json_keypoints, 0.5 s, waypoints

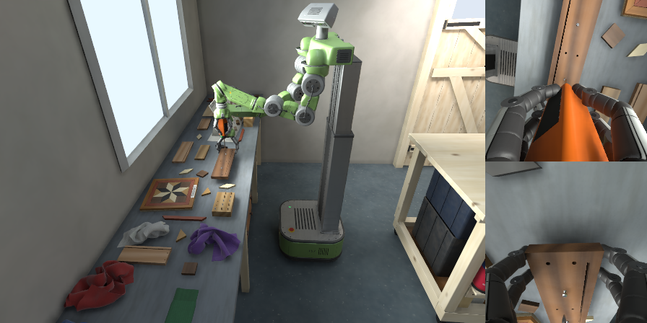R 565 70 861, 1 27 -96, -100 2 0, 89, tips 19 -54 148, 18 51 147, -18 51 147, -18 -54 147. L 570 139 1024, 0 4 -100, 98 19 1, 14, tips 20 14 144, 18 -15 145, -18 -20 146, -18 20 146. Base. Camera 272 1643 1729, 11 -85 -51, -99 -10 -5
{"right": {"points": [564.3, 37.2, 976.2, 619.5, 69.1, 860.8, 510.4, 70.8, 860.7], "thumb": [18.6, -54.5, 147.6], "index": [18.4, 50.7, 146.9], "middle": [-18.4, 50.8, 146.9], "ring": [-18.4, -53.9, 146.7]}, "left": {"points": [570.2, 133.9, 1144.3, 586.7, 142.2, 1024.5, 553.5, 135.6, 1024.3], "thumb": [19.5, 14.3, 144.0], "index": [18.4, -15.5, 144.6], "middle": [-18.4, -19.8, 145.6], "ring": [-18.4, 19.9, 145.6]}, "base": [0.0, 0.0, 0.000]}

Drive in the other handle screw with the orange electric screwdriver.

{"right": {"points": [564.1, 37.1, 976.3, 611.8, 69.2, 860.9, 517.6, 70.5, 860.8], "thumb": [18.6, -34.9, 147.6], "index": [18.4, 16.6, 142.9], "middle": [-18.4, 15.9, 142.9], "ring": [-18.4, -13.8, 142.6]}, "left": {"points": [569.2, 124.6, 1139.1, 579.7, 129.6, 1019.3, 559.7, 129.7, 1019.2], "thumb": [17.9, -16.1, 124.5], "index": [18.4, 27.6, 112.6], "middle": [-18.4, 28.3, 111.5], "ring": [-18.4, -28.0, 111.5]}, "base": [0.0, -0.1, 0.000]}
